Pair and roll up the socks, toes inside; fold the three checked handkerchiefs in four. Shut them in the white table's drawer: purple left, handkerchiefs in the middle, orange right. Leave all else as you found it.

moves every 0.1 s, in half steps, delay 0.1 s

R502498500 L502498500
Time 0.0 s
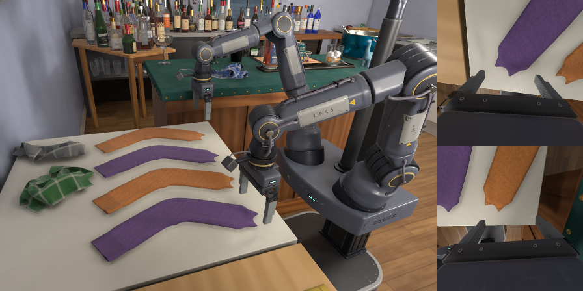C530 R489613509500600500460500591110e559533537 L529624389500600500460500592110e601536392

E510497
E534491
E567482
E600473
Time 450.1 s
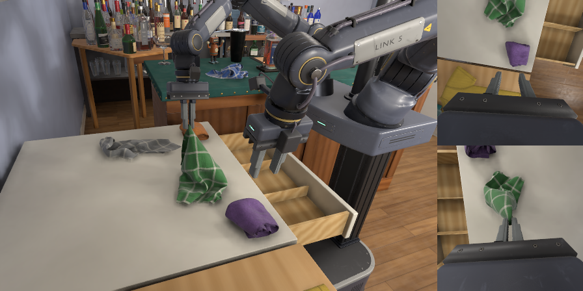C530 R482596437504596473408493461007e515505514 L525585368490598515591503541037e604499370

R483552545509500499500 L469538525501502498500
R483550545510498497500 L469540527
R486550544508498497500 L469540527501500498500
R484550543508498497500 L471538525501500498500
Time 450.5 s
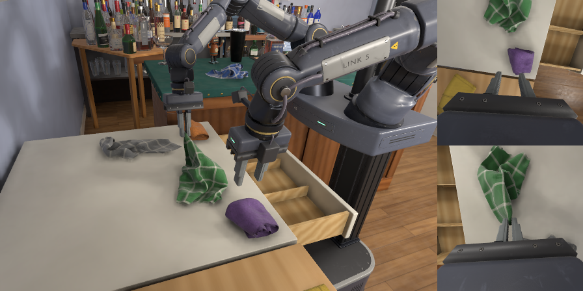C530 R478606445506598479408497460007e513509515 L519592372492598515592501540037e597504370

R484546541507500498500 L474532522
R485542539506500500500 L478528519500500500500
R488540538 L478526517
R486538536504500501500 L481524516
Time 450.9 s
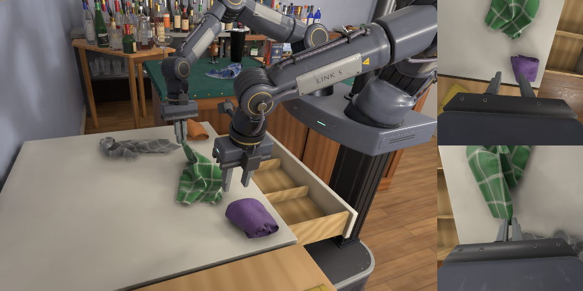C530 R475617455508598484409500459007e510516517 L512600377493598516592500540037e588510372

R486538536 L484522515
R489530528501500503500 L488516510
R492518521501500503500 L491510507
R498508510
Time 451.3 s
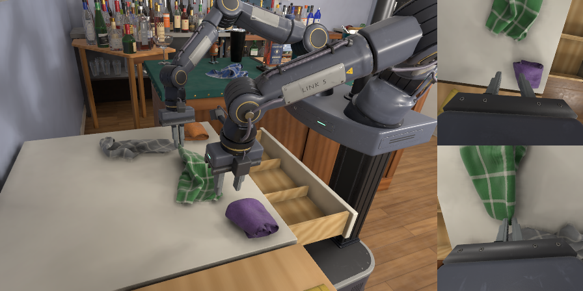C530 R472624461506599485409500459007e509520519 L509604379493598516592500540037e585513372

L501500503
R502498501
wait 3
R503498499 L502498501
L503498499
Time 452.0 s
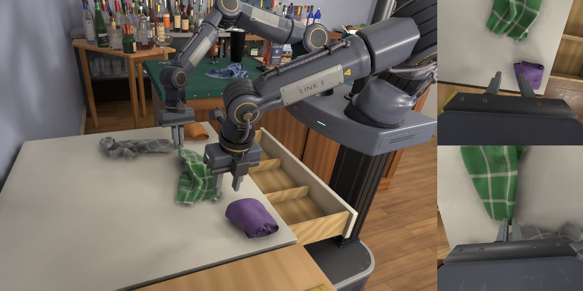C530 R472624461506599486409500459007e508520519 L509605379493598516592500540037e585513373

hold
hold
hold
L491502512
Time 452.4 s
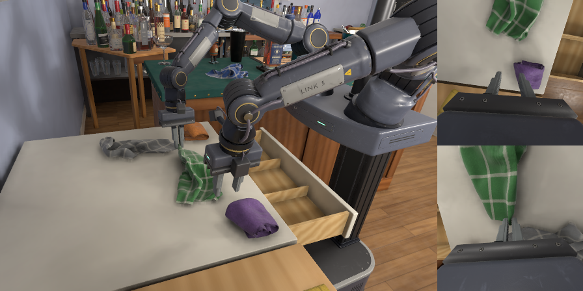C530 R472624461506599486409500459007e508520519 L509605379493598516591500540037e585513372

L479506522
L468512533498500499500
L462516539498500499503
L459520540
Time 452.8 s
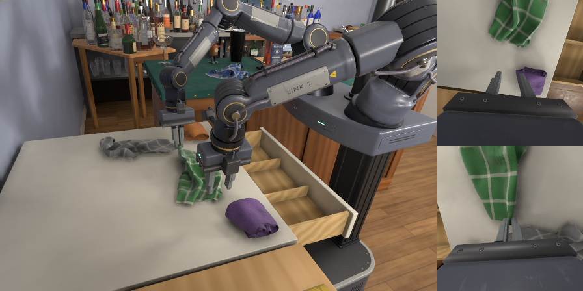C530 R472624461506599486409500459007e509520519 L503607385493599515592500540037e578516376

L459522540498500499500
L461524541
L463526541
L465530540e462540526
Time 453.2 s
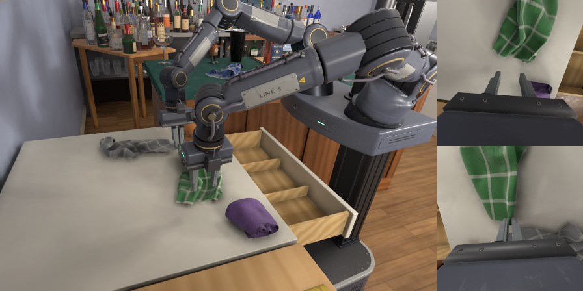C530 R472624461506599486409500459007e509520519 L494613394494599515592500540040e569522382

L468530539e467540526
L476524529
L483518521
L494510511
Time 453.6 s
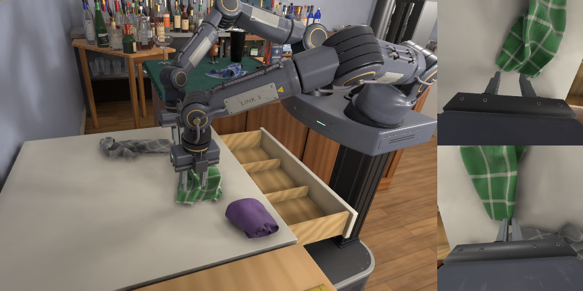C530 R472624461506599486409500459007e509520519 L488619400494599515592500540040e563529387

hold
hold
L503500503497506501500
L502502505497514501500
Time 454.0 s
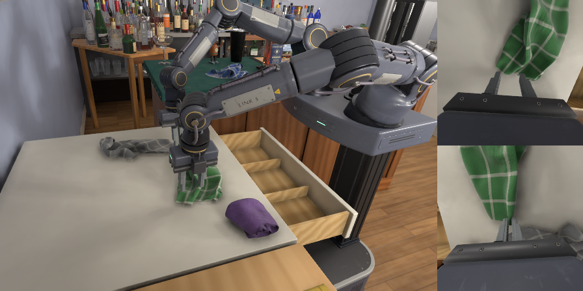C530 R472624461506599486409500459007e509520519 L488619401494599514592500539040e563529387

L503508508498522499500
L505512508496526499497
L505516508496528499500
L504518506496528499500
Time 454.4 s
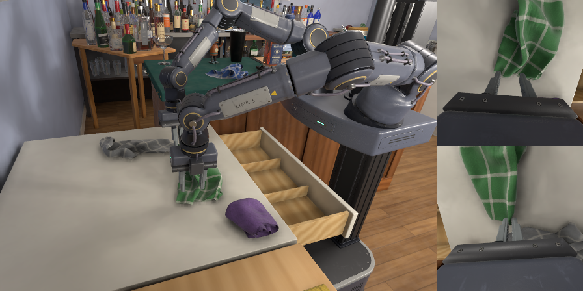C530 R472624461506599486409500459007e509520519 L488622402497599513598500522040e562531389

L503522503496524499500
L503522503496520500500
L502518501497512501500
L502512501
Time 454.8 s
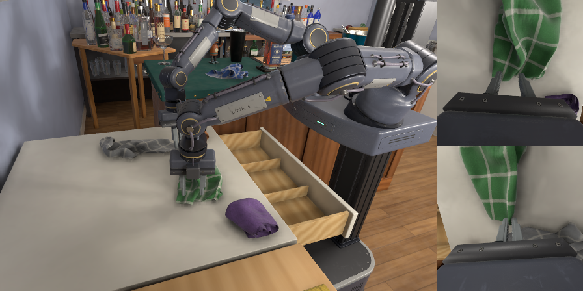C530 R472624461506599486409500459007e509520519 L488627403499599511600500507037e560535390

L502506501
hold
hold
hold
L502504501
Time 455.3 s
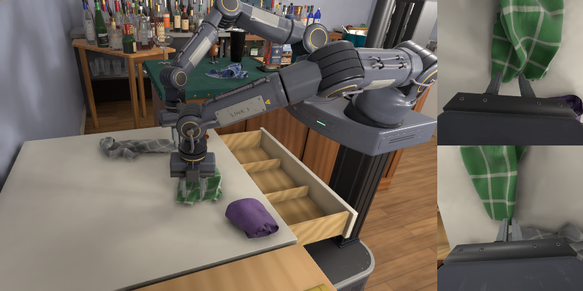C530 R472624461506599486409500459007e509520519 L488628403499599511600500507037e560536391

L502510501
L502514501
L503514499
L503508499
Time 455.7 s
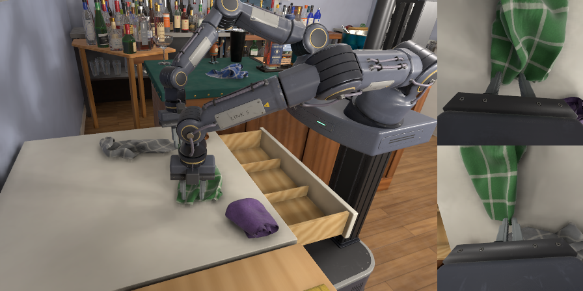C530 R472624461506599486409500459007e509520519 L488631403499599511600500507037e559538391

hold
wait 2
L497498501500502500509
L494498500500502500518
L493500502500500500500
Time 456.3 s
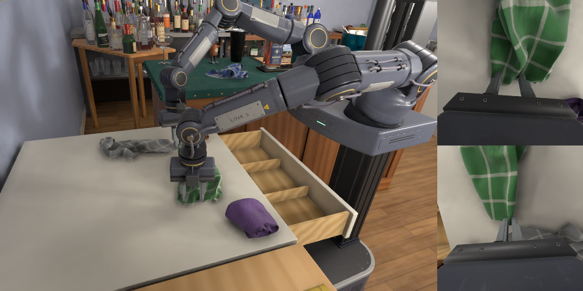C530 R472624461506599486409500459007e509520519 L488631403499599511600500506039e559539392

L493500502500500500518
L491500501
L492500499500500500509
L494500500
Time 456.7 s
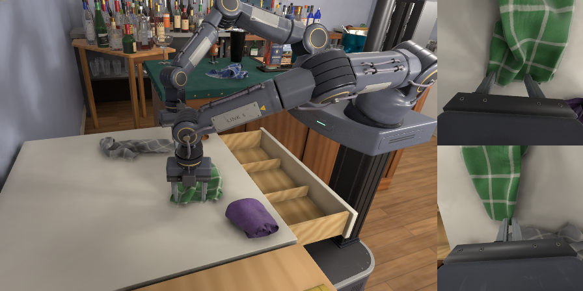C530 R472624461506599486409500459007e509520519 L485631403499599511600500506071e557541394

L494500500500500500509
L491500501
L491500501500500500508
L491500501
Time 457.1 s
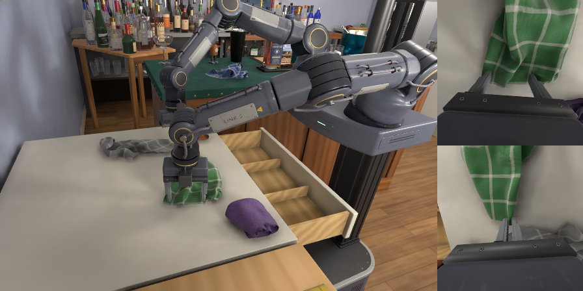C530 R472624461506599486409500459007e508520519 L483631402499599511600500506088e556542396

L494500500
hold
hold
hold
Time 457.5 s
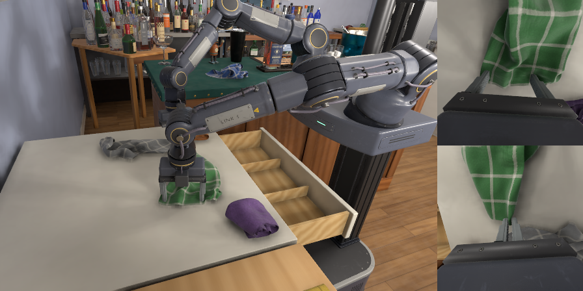C530 R472624461506599486409500459007e508520519 L482631402499599511600500506090e555544397

hold
L502500501
hold
L504496501
L504488501
L504478500
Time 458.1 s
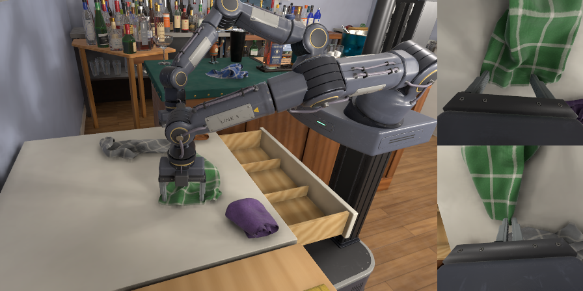C530 R472624461506599486409500459007e508520519 L482631402499599511600500506090e555543397

L502472501
L502476501
hold
L504494501
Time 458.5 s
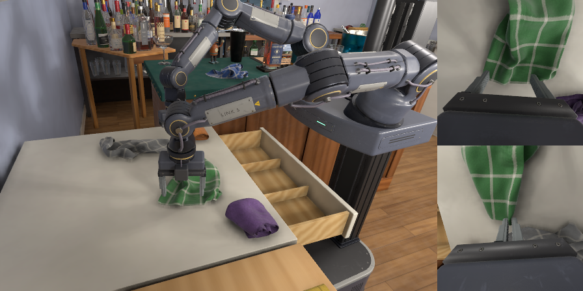C530 R472624461506599486409500459007e509520519 L482626402499599511600500506090e556540396

hold
hold
hold
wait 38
L501498496500500500490
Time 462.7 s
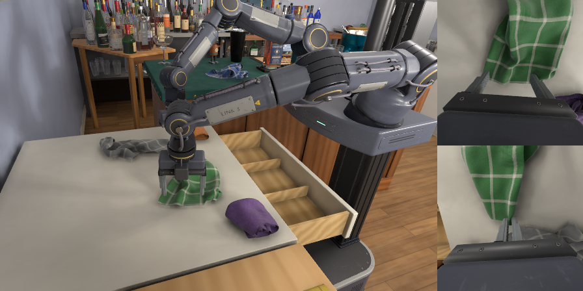C530 R472624461506599486409500459007e509520519 L482626402499599511600500506090e556540396

L500498494500502500473
L499496491
L498496489499504502460
L498500484499504502474
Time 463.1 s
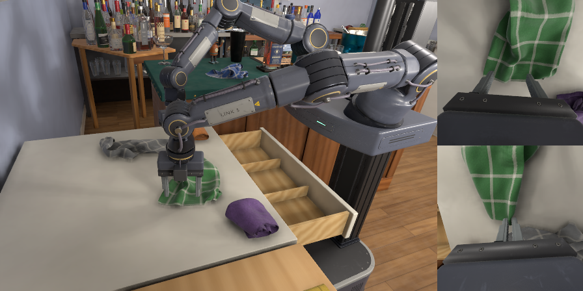C530 R472624461506599486409500459007e509520519 L481626401500599511600500505064e556541397

L498504484500504500481
L498508489
L500510494
L501506496
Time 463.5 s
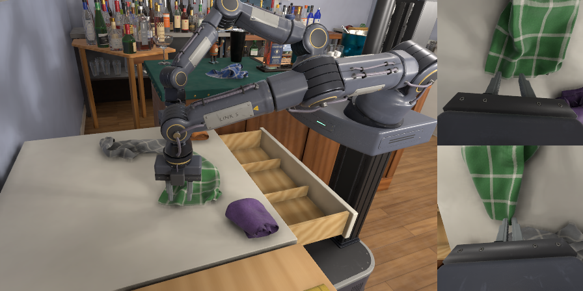C530 R472624461506599486409500459007e509520519 L480628398500599511600500503038e555544398

hold
hold
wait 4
L502500501
L502504501
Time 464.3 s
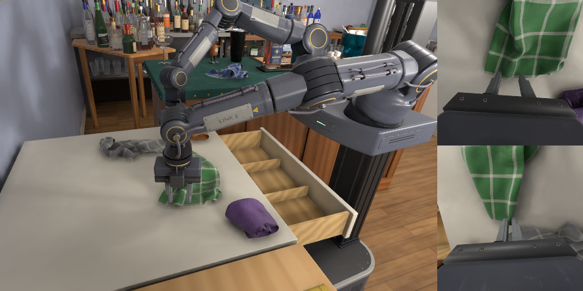C530 R472624461506599486409500459007e509520519 L480628397500599511600500503038e555545399

L504506501
L504508501
L504510500
L503508499
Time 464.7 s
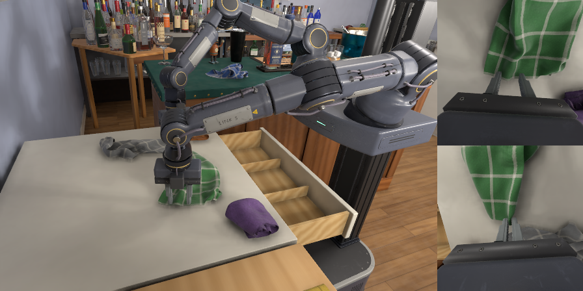C530 R472624461506599486409500459007e509520519 L480630398500599511600500503038e554546399

L502506501
L503504503
hold
hold
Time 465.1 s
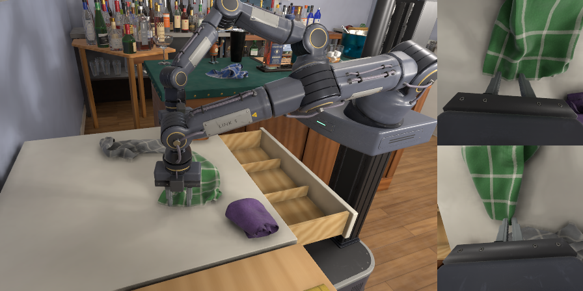C530 R472624461506599486409500459007e509520519 L480632397500599511600500503038e554548400

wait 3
L504500501500500500490
L504500501500500500490
L504500501500500500490
L504500501500500500503
L504500501500500500497
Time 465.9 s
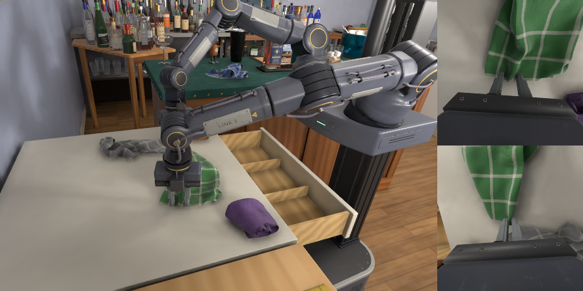C530 R472624461506599486409500459007e508520519 L480632397500599511600500503028e554548400

hold
L504500501500500500497
L504500501500500500497
L504500501500500500492
hold
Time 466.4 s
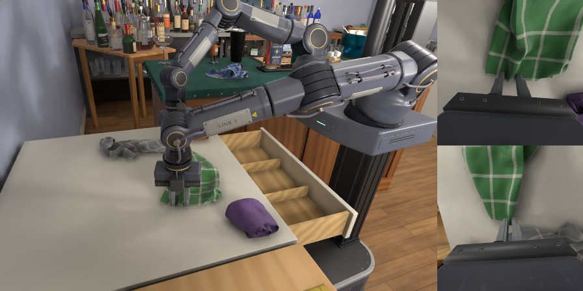C530 R472624461506599486409500459007e508520519 L480632398500599511600500503018e554548400

L504500501500500500494
hold
L503500499500500500496
hold
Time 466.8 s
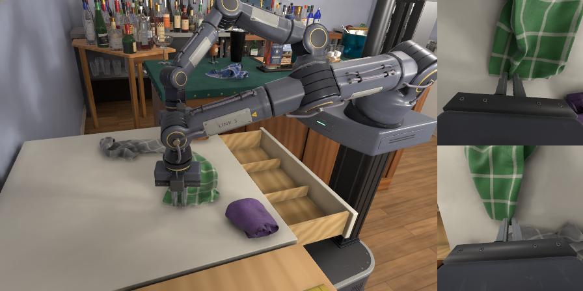C530 R472624461506599486409500459007e508520519 L480632397500599510600500503006e554548400

L504500501
L504500501499500502495
hold
hold
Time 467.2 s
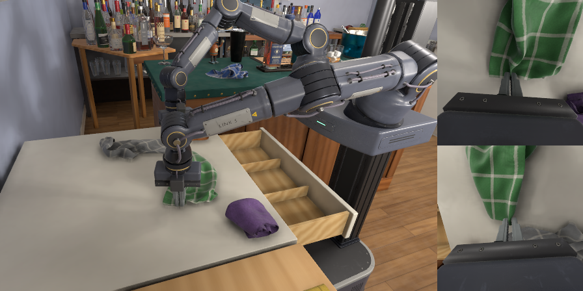C530 R472624461506599486409500459007e508520519 L480632397499599510600500503003e554547399

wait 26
R501496498500502500500 L504492500500498500500
R501494498500504500500 L507482498502494501500
R501488498500506500500 L511468498502492501500
R501482498500506500500 L514460497502492501500
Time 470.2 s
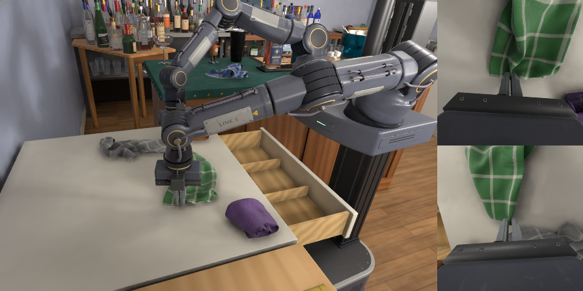C530 R472624461506599485408500461007e509520519 L480630397499599511600500505003e555545398

R501478498499504502500 L517456496502490501500
R498474499 L519454494504488501500e520466469
R498464499499502504500 L523450496503486503500e529458464
R497458497 L528448494503484503500
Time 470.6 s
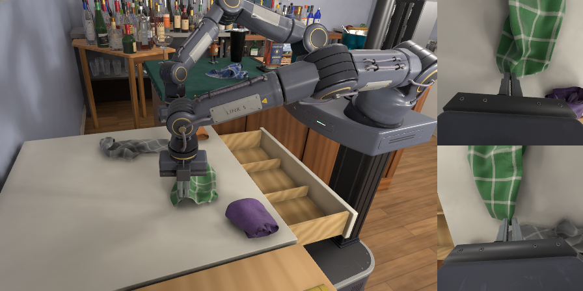C530 R471619460505599485407499464007e510515520 L484620396497599512599501514003e561534389

R495452496499500504500 L530446494503484503500
R495450496499498504500 L528448494502486505500
R497448497499498504500 L527448497500486504500
R497448497499500504500 L524448498501484503500
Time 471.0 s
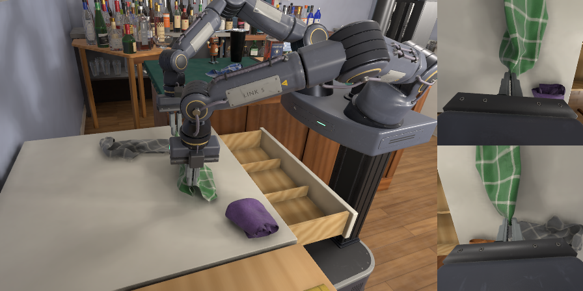C530 R470609459502599484407496464007e512509521 L489609395492599513597505525003e569521383

R497448497499498504500 L522446500501486503500
R497450497499498504500 L520448499500486504500
R495450496499498504500 L517448500499486504500
R495450496499498504500 L516448502499488502500
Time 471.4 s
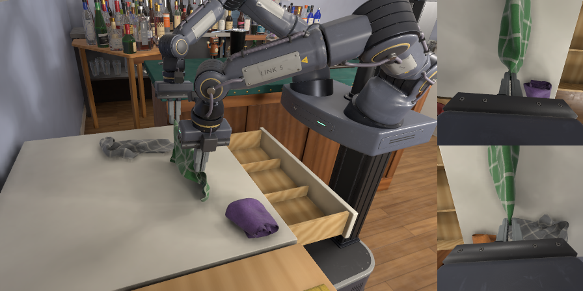C530 R469598458499599483408493463007e515504522 L494598394488599512593507535003e575511382

R497458497499496502500 L511456504499490502500
R499472497 L507470503499492502500
R500486500 L504486501
hold
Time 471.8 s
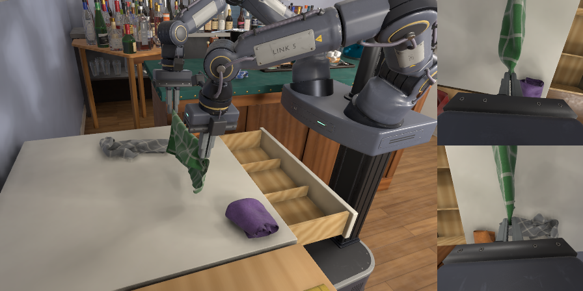C530 R468590457499598482408492461007e516501522 L496590395486598511591509541003e578506382

hold
hold
hold
hold
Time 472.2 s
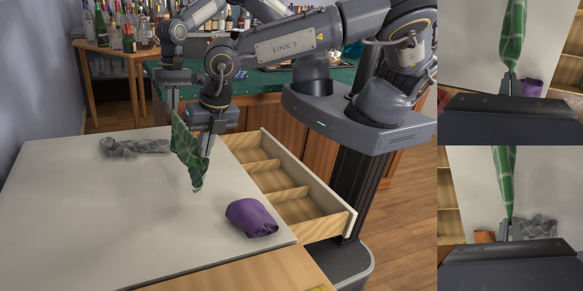C530 R468590457499598483408492461007e516501522 L495590395486598511591508541003e578506382

hold
hold
hold
hold
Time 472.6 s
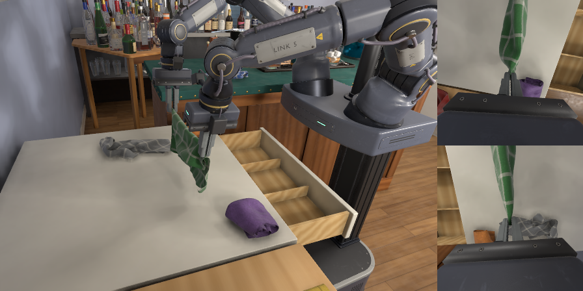C530 R468590457499598483408492461007e516501522 L496590395486598511591508541003e578506382

hold
hold
hold
hold
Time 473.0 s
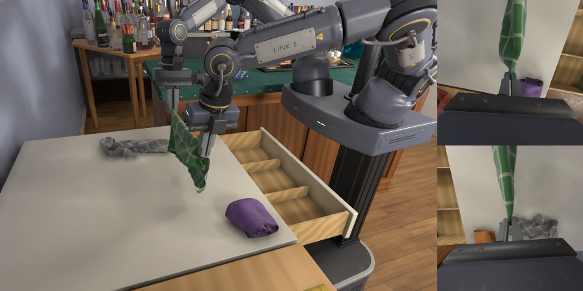C530 R468590457499598483408492461007e516501522 L496590395486598511591508541003e578506382

hold
hold
hold
hold
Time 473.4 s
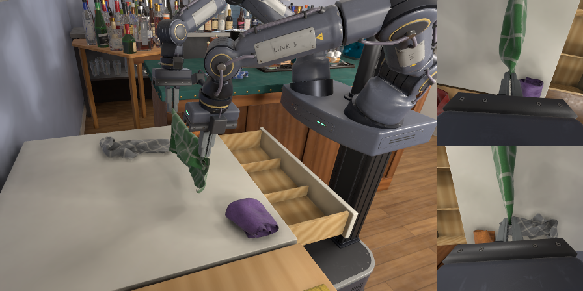C530 R468590457499598483408492461007e516501522 L495590395486598511591508541003e578506382

hold
R506508502499500504500 L506508502499500502500
R511518504498500506500 L511518504499500504500
R516528508498502506500 L517528506497498507500
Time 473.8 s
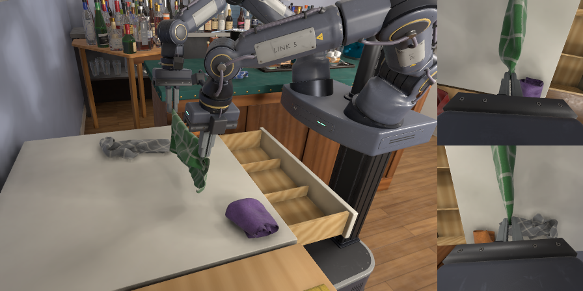C530 R468592458497598482409490461007e516501523 L496592395485598510591509541003e579506382

R520534510497502507500 L520534510497498507500e511504487
R524536511495502507500 L525536512497498507500
R527538513495502507500 L529538513496498509500
R530536516496502509500 L531534514496498509500
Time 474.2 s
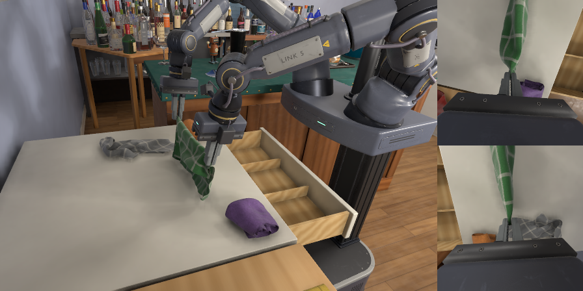C530 R472599459492598479409485462007e517499525 L500599397480598508589515542003e581505380

R535532515496500509500 L533532515497498507500
R535530515497500507500 L533532515497500507500
R535532515497502507500 L535532515497500507500
R533530515497502507500 L536530514495498507500
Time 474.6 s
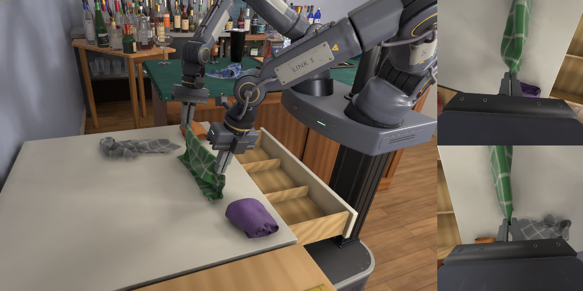C530 R479607463486596477409478463007e519496524 L507607400473596505588522542003e583502380

R533530515496502509500 L534530513495498509500
R533532515496502509500 L532530517496498509500
R535534515496502509500 L533532515496498509500
R535532515496502509500 L533532515495498509500
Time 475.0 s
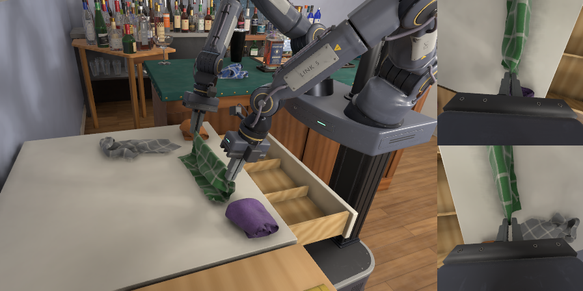C530 R486614466479595475411471466007e522493517 L514614403467594502586529543003e581498385

R533530515495502507500 L533530515495498509500e460476566
R527524513495500507500 L529524513e471490542
R524520511498500506500 L525520512499500504500e492510499
R519516507498500506500 L522518509498498506500e511528459
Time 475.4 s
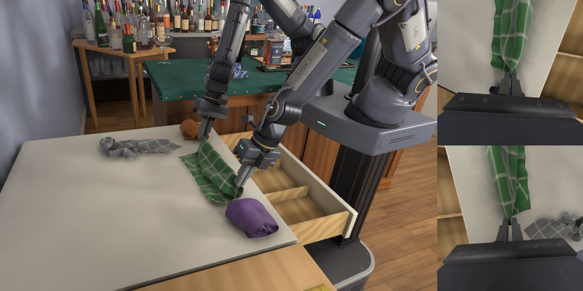C530 R493620469474592472412465467007e529492500 L520620406463593499584534542003e576496393

R521520508498502506500e530516428 L522520509498498506500e519542439
R525524512498502506500e532522420 L524524511498500506500
R527524513498500506500 L525526512497500507500
R527526513498500506500 L527526513497498507500
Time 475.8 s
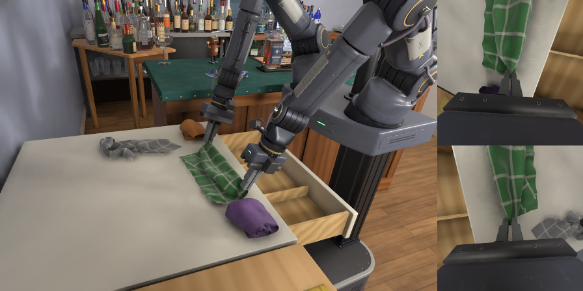C530 R497625470470591471413462468007e535496485 L525625408459591498582538542003e580506381

R524522511498502506500 L522520510498498506500
R518516509 L516514508498500506500
R510508508499500502500 L511508506
hold
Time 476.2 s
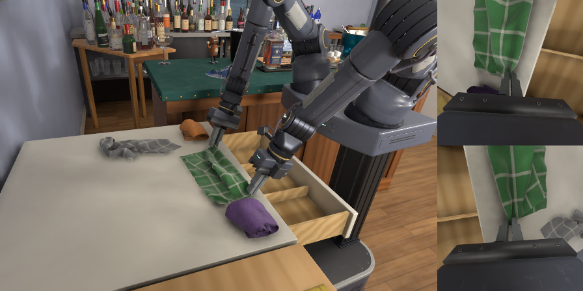C530 R502629472467590470414459470007e538501478 L529629409455589496580542542003e582513375

hold
hold
hold
R502500501500500500515 L502498501500500500515
hold
